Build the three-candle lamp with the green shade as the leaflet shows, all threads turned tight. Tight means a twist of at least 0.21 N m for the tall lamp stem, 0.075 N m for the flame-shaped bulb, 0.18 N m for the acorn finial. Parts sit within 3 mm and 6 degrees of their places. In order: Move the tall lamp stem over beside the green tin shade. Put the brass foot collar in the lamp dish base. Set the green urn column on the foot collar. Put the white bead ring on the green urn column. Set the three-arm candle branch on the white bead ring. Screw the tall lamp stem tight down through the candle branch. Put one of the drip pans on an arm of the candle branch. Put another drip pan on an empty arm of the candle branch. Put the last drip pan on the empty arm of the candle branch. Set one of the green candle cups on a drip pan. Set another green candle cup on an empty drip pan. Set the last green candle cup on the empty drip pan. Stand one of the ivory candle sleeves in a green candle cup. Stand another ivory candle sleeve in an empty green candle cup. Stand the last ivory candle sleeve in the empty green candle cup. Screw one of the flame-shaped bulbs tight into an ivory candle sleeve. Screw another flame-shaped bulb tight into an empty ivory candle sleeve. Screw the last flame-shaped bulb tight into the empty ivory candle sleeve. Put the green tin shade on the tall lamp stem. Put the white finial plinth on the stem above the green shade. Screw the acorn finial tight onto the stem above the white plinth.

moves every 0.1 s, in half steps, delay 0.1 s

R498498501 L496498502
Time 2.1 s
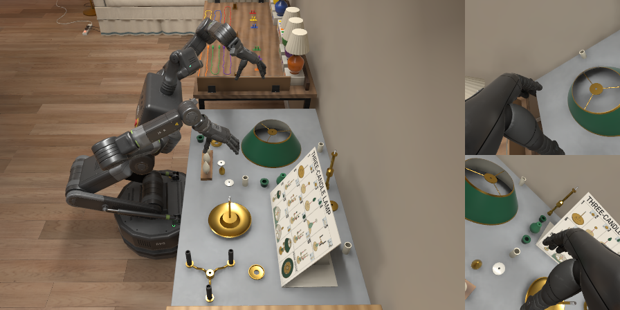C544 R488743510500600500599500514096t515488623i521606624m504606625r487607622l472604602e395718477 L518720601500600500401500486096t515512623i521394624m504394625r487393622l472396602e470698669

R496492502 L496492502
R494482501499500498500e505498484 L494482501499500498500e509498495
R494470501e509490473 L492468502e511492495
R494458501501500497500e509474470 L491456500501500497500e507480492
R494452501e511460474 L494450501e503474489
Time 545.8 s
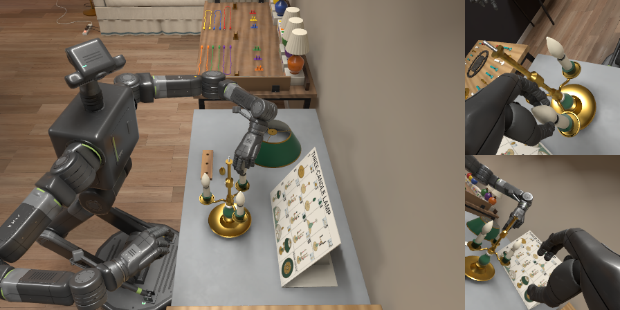C544 R452717385543576548551435557049t515515624i524579625m506578625r490540566l478539560e348710361 L509743485499600500554501584024t515473624i524433625m506433625r490458558l479459553e480706564

Lt500498500i500501500m500501500r500500501
L499500503501496497500t500501500i500500501m500500501l500500501
L499500503501486497500t500501500i500499500m500499500
L499500503499474498500t500502500i500498500m500498500
L499500503499444498500t500502500i500497500m500497500
L497500504499412498500t500503500i500497500m500497500
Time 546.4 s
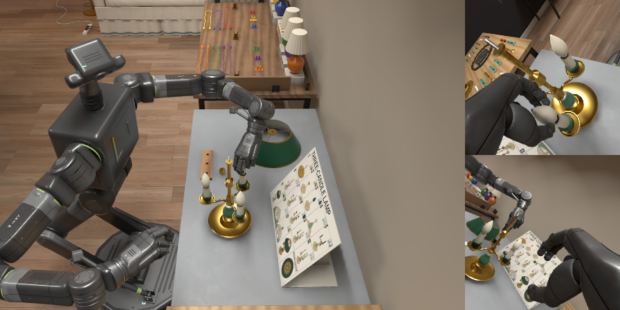C544 R452717385543576548551435557049t515515624i524579625m506578625r490540566l478539560e348710361 L509743485500600500545500589028t515475625i524432626m506432626r490458559l478459554e479706567

L497498504499402498500r500501501l500501501e476478566
L496496502497406499500r500500502
L498496501498410501500r500500502l500500502
L500500500498412501500r500500502l500500502e497488511
L500498500498410501500r500500502
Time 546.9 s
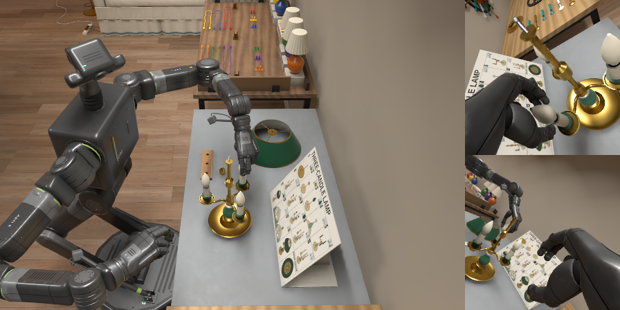C544 R452717385543576548551435557049t515515624i524579625m506578625r490540566l478539560e348710361 L508743486501600501467500594034t515478625i524429626m506429626r490458561l478460555e474701581

L500500500500406500500r500500502l500500502
L503496501499400498500r500500502
L503498501499396498500r500500502l500500502
L503500501500390500500
L500500500500384500500r500501501e529494399
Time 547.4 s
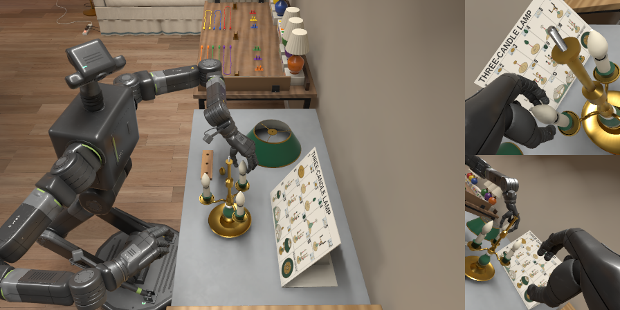C544 R452717385543576548551435557049t515515624i524579625m506578625r490540566l478539560e348710361 L508743485501600500407501536034t515478625i524429626m506429626r490459564l478460558e478699574

L500500500500384500500r500501501l501501501e523468391
L501498502500404500500e513448412
L500498504502448499500
hold
L500500504501498502500
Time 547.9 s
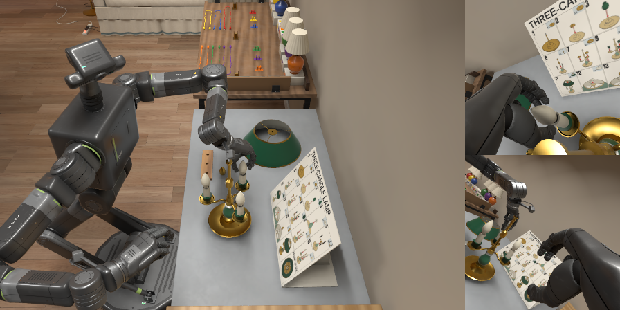C544 R452717385543576548551435557049t515515624i524579625m506578625r490540566l478539560e348710361 L509743485502600500411502455034t515478625i524429626m506429626r490460566l479461559e482693553

hold
hold
hold
hold
L498498501498502501500t500494500i500505500m500506500e499492503
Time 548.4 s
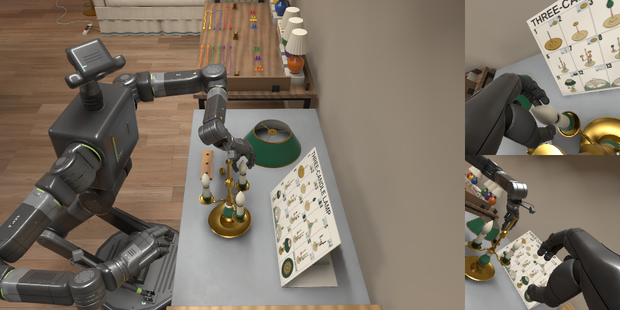C544 R452717385543576548551435557049t515515624i524579625m506578625r490540566l478539560e348710361 L509743485501600501411501454034t515478625i524429626m506429626r490460566l479461559e482693552

L498498501499506503500t501492499i500504499m500504499e498480501
L501498502499514503500t500498500i500503500e497474511
L501498502498528501500t500498499i500502499m500503499
L499498503498562501500t500493498i499505499m500505499r500500499l500500499
L499498503500596500500t501487497i499507498m500506498r500500497l500500497
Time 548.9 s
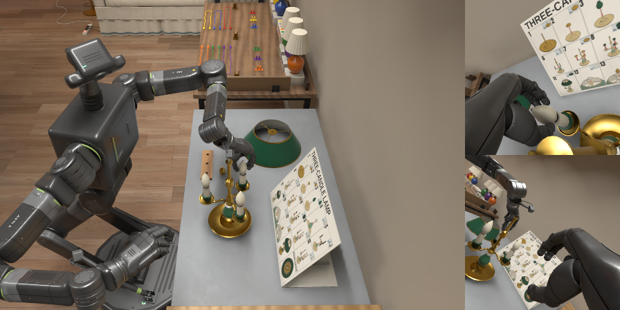C544 R452717385543576548551435557049t515515624i524579625m506578625r490540566l478539560e348710361 L509743485500600500407500464027t515474624i524432625m506432625r490460566l479461559e482689555

L497498504499610498500t501485496i499507498m500508497l501500497
L497498504497614499500r500500497
L499498503498606501500t500487497m500507498r500500497l501499498
L499498503498598501500t500489497i499507499l500500498
L499498503497592499500r500500497l500500498
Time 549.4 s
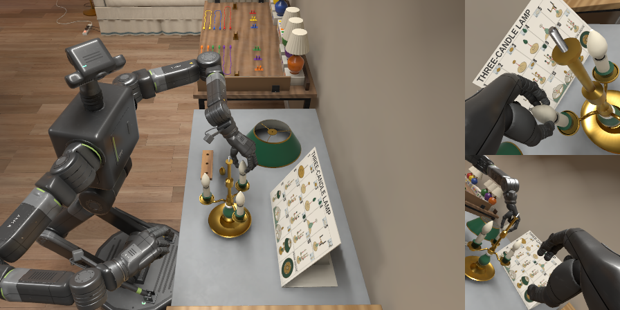C544 R452717385543576548551435557049t515515624i524579625m506578625r490540566l478539560e348710361 L508743485499600501415499553024t516472624i524433625m506433625r491460562l479460556e476692577

L499498503497588499500t500490498i499506499m500506498l500500498
L501498502498584501500t500492498i499505499m500505498r499499497l500499498
L501498502498568501500t500493499i499504499l500499498e504514494
L501498502497546499500t500494499m500504499
L499498503499532498500i500503499r500499499l500499499
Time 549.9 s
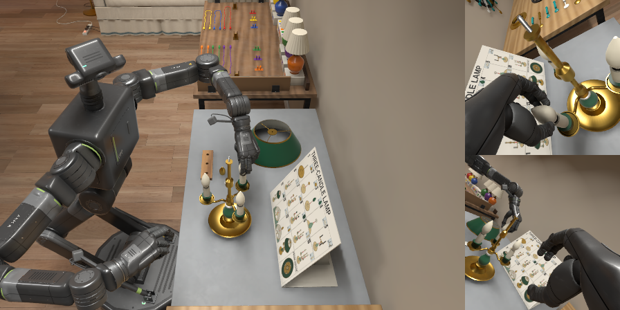C544 R452717385543576548551435557049t515515624i524579625m506578625r490540566l478539560e348710361 L508743485499600500474500597024t515473624i524434625m506433625r490459558l479459552e474697581

L499498503500530500500t500495498i500502499m500503499r500498499
L501500502500530500500r500499500e507526483
L500498500500530500500t500496499m500503499r500500501l500500501e508534480
L499498503500530500500t500493499i499503500m500503499
L499498503500536500500t500488497i499505499m500505498
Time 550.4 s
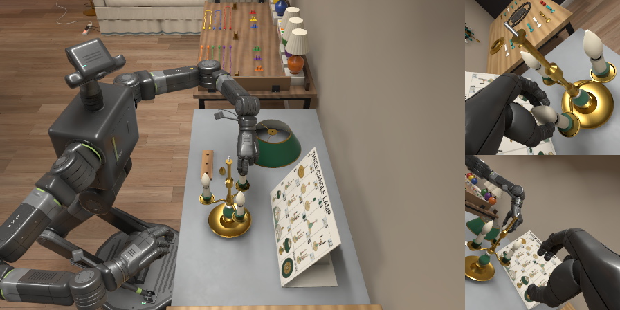C544 R452717385543576548551435557049t515515624i524579625m506578625r490540566l478539560e348710361 L509743485500600500502500600025t515474624i524434625m506433625r490458557l478458552e476702577

L499500503502566499500t500487497m500506498r500499499l501500499
L501500502500586500500t500488497
L500498500498562501500t500490498r500499498l500500499
L498498501500524500500t500491498
Li500504499m500504499
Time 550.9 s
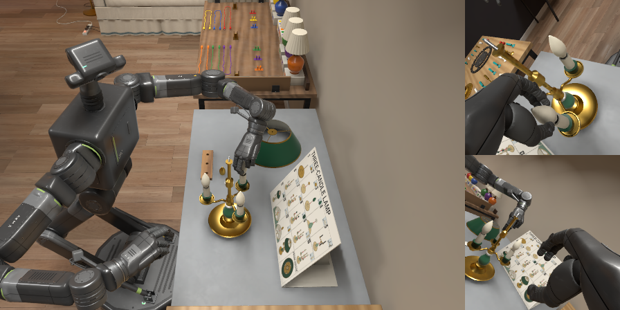C544 R452717385543576548551435557049t515515624i524579625m506578625r490540566l478539560e348710361 L509743485499600499552501585024t515473624i524434625m506434625r490457557l478459551e480706566

Lt500492498i500503499
hold
Lt500496499i500501500m500502499
L501500502500496500500t501500500i499500500m500500499
L499500503500490500500t500501500i500499500m500499500
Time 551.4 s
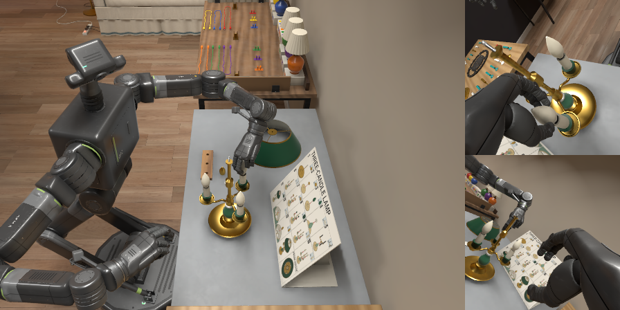C544 R452717385543576548551435557049t515515624i524579625m506578625r490540566l478539560e348710361 L509743485500600500553500585025t515474624i524434625m506433625r490457556l478459551e480705565

L499500503499480498500t500501500i500498500m500498500
L499500503499454498500t500502500i500497500m500498500
L500500504500420500500t500502500i500497500m500497500e479488565
L499498503500402500500t500502500
L499496503499402498500r500501501l500501501
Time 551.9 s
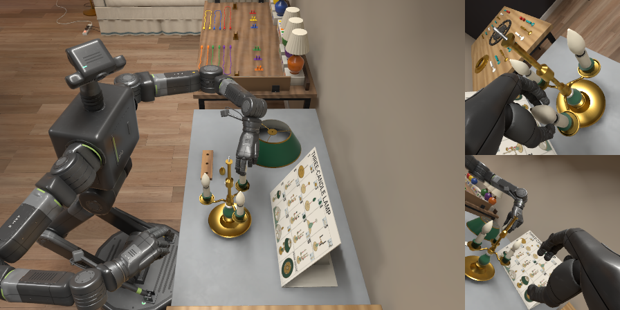C544 R452717385543576548551435557049t515515624i524579625m506578625r490540566l478539560e348710361 L509743486500600501513499599031t515476624i524430625m506430625r490457556l478459551e477705573

L498496501497410499500r500501502
L498498501498412501500i500499500r500503503l501501504
L500498500498412501500r500501506
L500498500498408501500
L500498500500402500500r500501503l500500502
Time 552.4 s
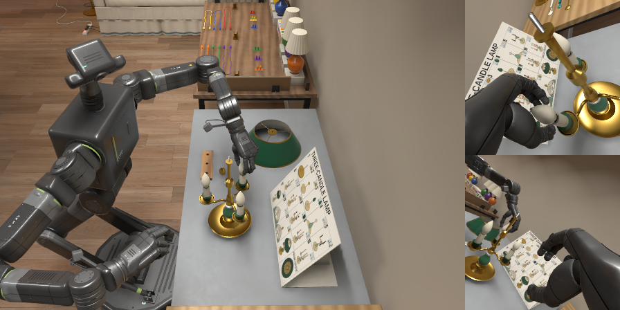C544 R452717385543576548551435557049t515515624i524579625m506578625r490540566l478539560e348710361 L508743485500600500436500577033t514477624i524429625m506429625r490460561l478460555e474699581

L503500501500396500500r500500502
L503498501500390500500r500500502l500500502
L503498501500386500500r500500502
L500498500500384500500r500500502l500500502e526490392
L500500500501396502500e517466401
